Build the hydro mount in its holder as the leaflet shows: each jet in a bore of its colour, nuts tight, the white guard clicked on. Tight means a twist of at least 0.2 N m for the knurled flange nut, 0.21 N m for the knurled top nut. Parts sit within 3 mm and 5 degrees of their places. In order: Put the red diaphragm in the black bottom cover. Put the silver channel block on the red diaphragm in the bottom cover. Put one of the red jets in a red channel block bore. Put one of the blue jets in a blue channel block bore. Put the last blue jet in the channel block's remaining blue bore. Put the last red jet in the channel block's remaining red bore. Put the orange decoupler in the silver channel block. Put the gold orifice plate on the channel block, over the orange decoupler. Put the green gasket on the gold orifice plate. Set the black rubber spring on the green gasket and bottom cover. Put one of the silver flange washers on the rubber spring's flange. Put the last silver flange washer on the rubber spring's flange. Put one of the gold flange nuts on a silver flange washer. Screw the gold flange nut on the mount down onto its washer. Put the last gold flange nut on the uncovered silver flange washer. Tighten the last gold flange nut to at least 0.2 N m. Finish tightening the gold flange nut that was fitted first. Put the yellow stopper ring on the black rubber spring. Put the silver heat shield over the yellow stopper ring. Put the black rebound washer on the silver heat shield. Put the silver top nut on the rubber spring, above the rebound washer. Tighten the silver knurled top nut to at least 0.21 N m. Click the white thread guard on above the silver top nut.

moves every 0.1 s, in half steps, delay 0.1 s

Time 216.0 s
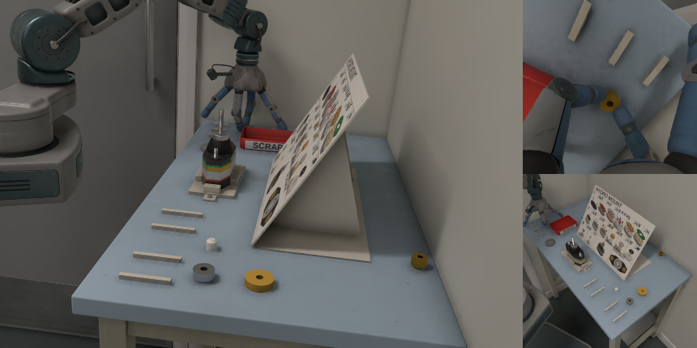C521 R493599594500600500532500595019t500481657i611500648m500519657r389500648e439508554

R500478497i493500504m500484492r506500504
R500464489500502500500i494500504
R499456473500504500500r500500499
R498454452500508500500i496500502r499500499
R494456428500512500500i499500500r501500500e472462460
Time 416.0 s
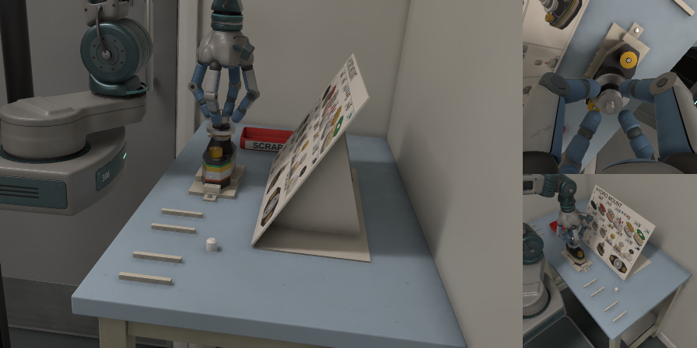C521 R485568505500600500405500531039t500471658i529500657m500529657r471500657e417477510

R499500501t500506499i495500500m500495500r505500500
R499502501500508500500
R500502500500542500500t500506500i495500500m500495500
R500500500500582500500t500505500i495500500m500495500r505500500
R500500500500604500500t500499500i499500500m500498500r505500500
R500500500500608500500m500500499r505500500
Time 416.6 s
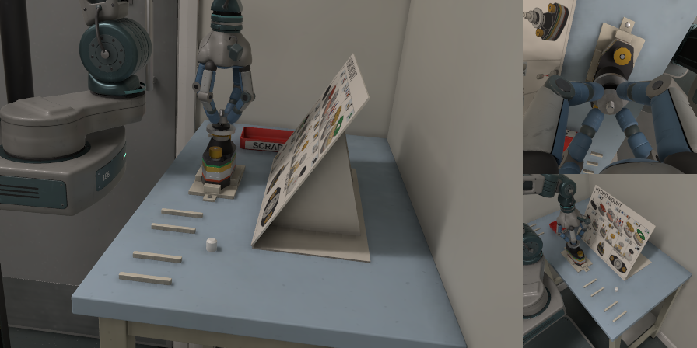C521 R485568505500600500425500566028t500477658i524500658m500524658r476500658e418477511

R500500500500608500500t500504498i495500498m500495498r503500498
R500500500500608500500t500510497i489500495m500489496r508500496
R499500499500606500500t500512495i483500492m500484493r515500492
R499500501500606500500t500512495i483500492m500484492r516500492
R499500501500608500500i484500493
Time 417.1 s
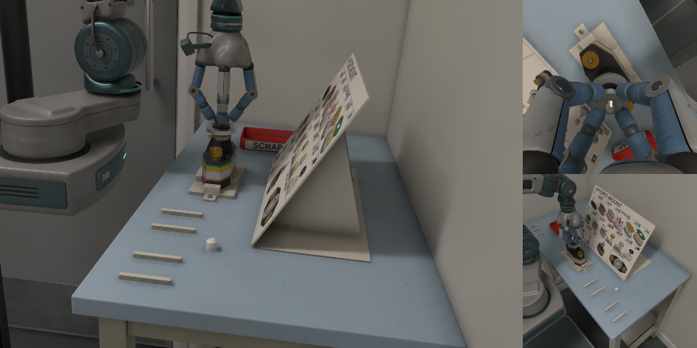C521 R485568505500600500512500599026t500478657i523500657m500523657r478500657e418477512

R500498500500608500500r515500493
R500498500500606500500
R499498501500606500500
R500498500500608500500
R500498500500608500500
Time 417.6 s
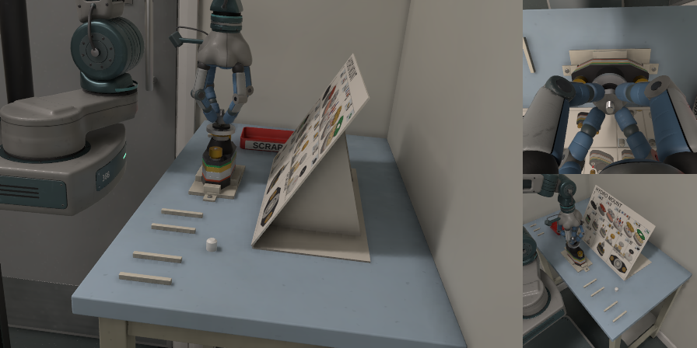C521 R485568505500600500589500546025t500478657i523500657m500522657r478500657e418476513

R500498500500608500500
R500498500500608500500
R500498500500606500500
R500498500500606500500
R500498500500608500500
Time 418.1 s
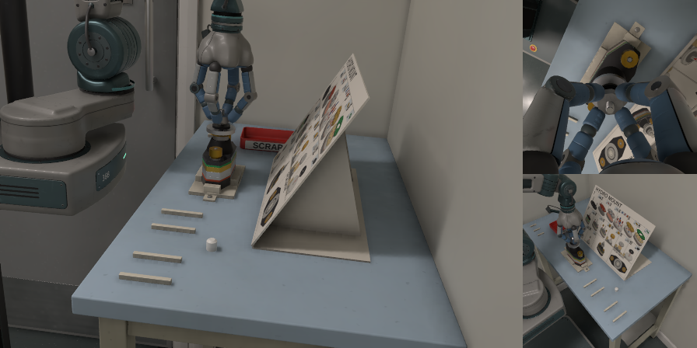C521 R485568505499600500588500452025t500478657i523500657m500522657r478500657e419476514

R500498500499608499500
R500498500499608499500
R500498500501608499500
R500498500501606499500m499484493
R500498500500606500500
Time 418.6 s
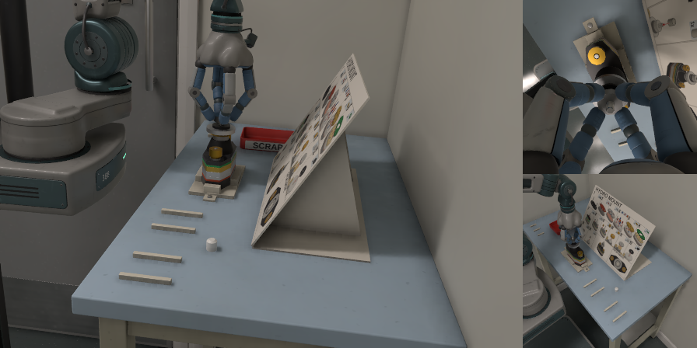C521 R485568505500600500518500402025t500478657i523500657m500523657r478500657e419476514

R500498500500608500500
R500498500500608500500m499484492r514501493
R500498500500608500500i485501493m499484492r514501493
R500498500500608500500i485501493m499484493r514501494
R500498500500606500500i484501493m499484493r514501494
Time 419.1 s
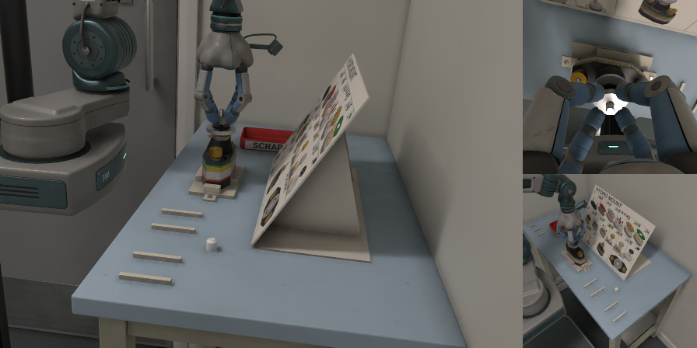C521 R485568505500600500422500437025t500478657i523500657m500522657r478500657e419476515

R500498500500600500500t500508497i488501495m499488495r511501496
R500498500500564500500t500503499i496500498m500496498r504500498
R500496500500524500500t500499500i501500500m500501500r499500500
Rt500497500i503500500m500503500r497500500
R500498500t500495500i505500500m500505500r495500500
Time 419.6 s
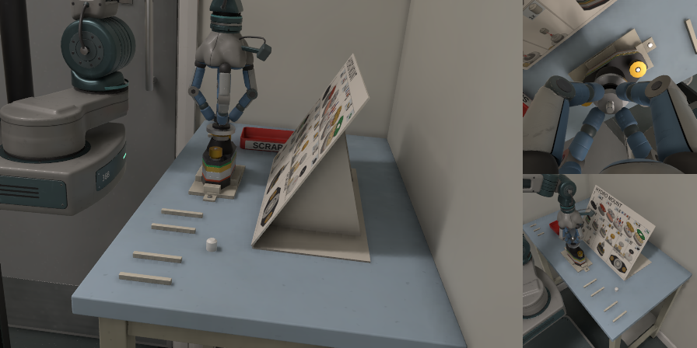C521 R485568505500600500401500490029t500476658i524500658m500524658r476500658e419476515

Rt500494499i505500499m500505499r494500499
Rt500496500i503500500m500503500r496500500
hold
R500500500500494500500
R500500500500458500500
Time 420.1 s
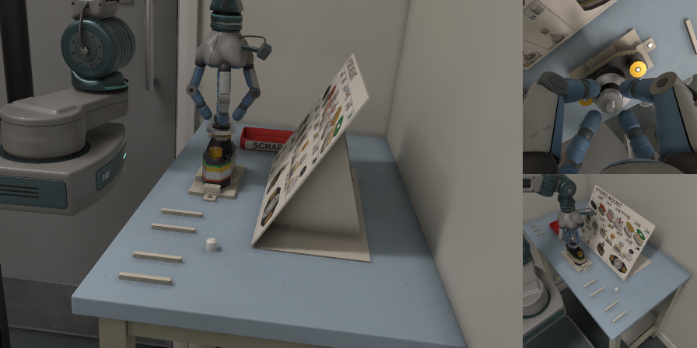C521 R485568505500600500401500489039t500471657i529500658m500529657r471500657e419476515

R500500500500418500500
R499500499500396500500
R499500499500392500500e501498504
R500500500500392500500
R500500500500394500500
